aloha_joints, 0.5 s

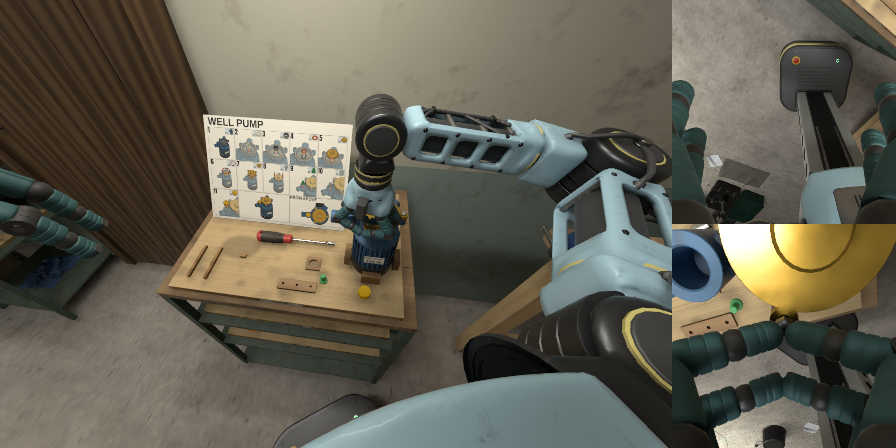R joints 92 63 -82 126 96 -98 -159, 384 -213 1011, 0 0 -100, -75 -67 0, 0, tips 19 -8 109, 19 9 109, -19 5 107, -19 -6 107. L joints 152 49 -116 109 -46 100 -35, 362 196 1205, 0 0 -100, 0 -100 0, 112, tips 19 66 131, 19 -66 131, -19 -66 131, -19 66 131. Torso joints 694. Base. Head -24 49. Camera 125 -32 1391, 60 -27 -75, -41 -91 0
[2.658, 0.858, -2.025, 1.911, -0.809, 1.753, -0.608, 1.00, 0.019, 0.066, 0.131, 0.019, -0.066, 0.131, -0.019, -0.066, 0.131, -0.019, 0.066, 0.131, 1.599, 1.101, -1.427, 2.192, 1.674, -1.703, -2.773, 0.00, 0.019, -0.008, 0.109, 0.019, 0.009, 0.109, -0.019, 0.005, 0.107, -0.019, -0.006, 0.107, 0.694, 0.000, 0.000, 0.000, -0.421, 0.850]

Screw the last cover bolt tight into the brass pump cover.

[2.659, 0.858, -2.025, 1.912, -0.808, 1.753, -0.606, 1.00, 0.019, 0.066, 0.131, 0.019, -0.066, 0.131, -0.019, -0.066, 0.131, -0.019, 0.066, 0.131, 1.593, 1.053, -1.426, 2.127, 1.668, -1.708, -1.970, 0.00, 0.019, -0.001, 0.104, 0.019, 0.000, 0.103, -0.019, -0.001, 0.103, -0.019, 0.001, 0.102, 0.694, 0.000, 0.000, 0.000, -0.421, 0.850]
